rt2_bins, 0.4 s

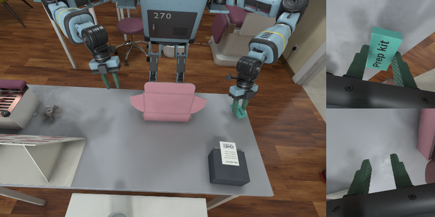R 537 -254 146, 25 18 -95, -6 98 17, 33. L 576 329 68, 32 11 -94, -35 94 -1, 39. Base. Camera 1061 -42 693, -60 2 -80, -3 100 4

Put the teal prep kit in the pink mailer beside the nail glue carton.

0 128 128 128 128 128 128 179 128 128 137 128 128 128 171 128 128 128
